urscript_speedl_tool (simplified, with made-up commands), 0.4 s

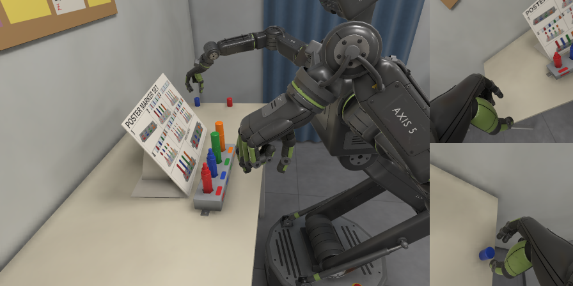R -139 514 1328, 0 100 0, -86 0 51, 43, tips 15 18 124, 24 76 125, 6 76 125, -10 40 66, -21 39 59. L 60 298 387, 0 100 0, 100 0 -9, 27, tips 15 -17 125, 15 -75 125, 6 -44 74, -10 -41 66, -21 -39 59. Base. Camera 599, -4 53 85, 100 8 0

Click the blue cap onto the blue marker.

right: speedl(in_tool([-0.002, -0.003, 0.046, 0.00, 0.00, 0.00]), a=5)
right: rq_move(165)
right: set_thumb([0.000, 0.014, 0.000])
right: set_index([0.000, -0.013, 0.000])
right: set_middle([0.000, -0.013, 0.000])
right: set_ring([0.000, 0.000, 0.000])
right: set_little([0.000, 0.000, 0.000])
left: speedl(in_tool([0.000, 0.000, 0.000, 0.00, 0.00, 0.00]), a=5)
left: rq_move(183)
left: set_thumb([0.000, 0.000, 0.000])
left: set_index([0.000, 0.000, 0.000])
left: set_middle([0.000, 0.000, 0.000])
left: set_ring([0.000, 0.000, 0.000])
left: set_little([0.000, 0.000, 0.000])
set_base([0.000, 0.000, 0.000])
